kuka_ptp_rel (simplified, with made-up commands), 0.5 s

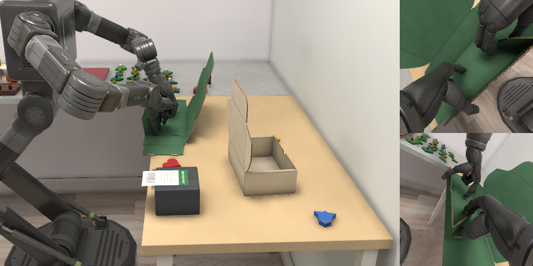R joints 65 54 -93 116 71 -25 -2, 373 -72 833, 2 26 -97, 42 87 24, 32, tips 15 20 125, 24 68 125, 6 67 125, -9 40 66, -21 39 60. L joints 58 32 -77 119 45 -91 66, 360 62 836, -30 8 -95, -92 23 31, 96, tips 15 8 123, 24 -106 124, 7 -108 125, -10 -40 67, -21 -39 60. Torso joints 296. Base. Camera 428 -1575 1455, 5 91 -40, 100 -5 1

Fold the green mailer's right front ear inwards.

R: PTP_REL {A1 -6.14, A2 4.01, A3 5.45, A4 4.25, A5 -16.93, A6 -2.21, A7 14.48}
R: GRIP(26.2)
R: SET_thumb({thumb_x -0.1, thumb_y 2.8, thumb_z -0.5})
L: SET_middle({middle_x -0.9, middle_y 2.0, middle_z 1.0})
